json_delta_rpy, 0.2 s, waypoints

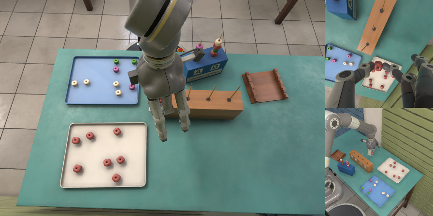R 581 146 1024, 4 2 -100, 85 52 5, 18, tips 0 -23 175, 30 95 176, 0 18 177, -30 98 175. Base. Camera 797 184 1512, -36 -5 -93, -17 98 1

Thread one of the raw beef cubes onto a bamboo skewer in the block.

{"arm": {"position": {"x": -18.6, "y": 46.8, "z": 20.9}, "rotation": {"roll": 0.0, "pitch": 0.0, "yaw": -2.0}, "grip": 0.02, "thumb": {"thumb_x": 0.0, "thumb_y": 7.6, "thumb_z": -2.5}, "index": {"index_x": 0.0, "index_y": 0.1, "index_z": -0.1}, "middle": {"middle_x": 0.0, "middle_y": -11.5, "middle_z": -4.4}, "ring": {"ring_x": 0.0, "ring_y": 0.5, "ring_z": -0.1}}, "base": {"forward": 0.1, "left": 0.0, "turn_left": 0.0}}
